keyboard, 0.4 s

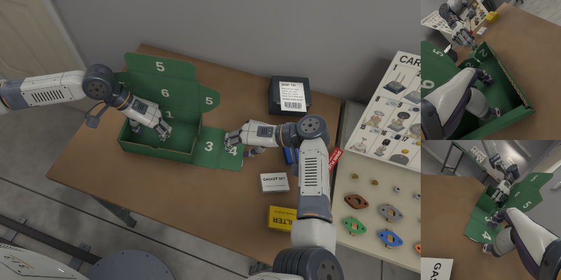R 92 686 354, -36 93 9, -90 -37 22, 43, tips 15 18 124, 23 76 125, 6 76 126, -10 40 66, -21 39 60. L -172 696 412, 1 100 1, -97 1 22, 64, tips 15 -6 124, 24 -84 125, 6 -86 125, -10 -41 65, -21 -39 58. Camera 1513, 1 87 49, 100 -1 0

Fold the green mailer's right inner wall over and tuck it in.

R> a11 w2 L> index 0 -2 -1 ring 0 0 1 little 0 0 1
